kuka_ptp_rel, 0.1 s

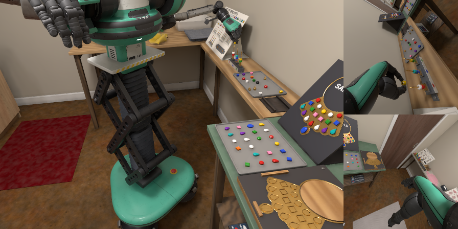R joints 63 114 -31 127 105 -73 24, 342 -377 1241, 0 0 -100, 100 0 0, 96, tips 15 -12 123, 21 106 124, 4 106 125, -13 107 122, -28 104 102. L joints -49 28 78 89 96 -73 -99, 103 698 944, 22 37 -90, -90 43 -4, 4, tips 15 -34 124, 16 -61 125, 7 -44 70, -10 -41 61, -21 -40 56. Torso joints 331. Base. Camera 780 -553 1334, -59 59 -55, 73 69 -4

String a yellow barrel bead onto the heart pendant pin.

R: PTP_REL {A1 0.05, A2 0.06, A3 -0.03, A4 0.03, A5 0.04, A6 0.02, A7 -0.02}
L: PTP_REL {A1 0.05, A2 -0.09, A3 0.06, A4 -0.39, A5 0.08, A6 -0.13, A7 -0.48}
L: GRIP(0.0)
